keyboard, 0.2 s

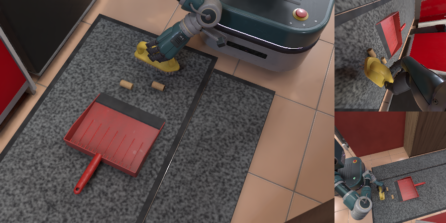R -6 904 676, -53 74 41, -51 12 -85, 20, tips 15 28 124, 21 62 125, 4 65 125, -12 57 122, -27 60 109. Camera 1021, 3 89 45, 100 -3 0

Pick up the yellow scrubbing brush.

> a2 f16 w1 i2 q4 j1 x15
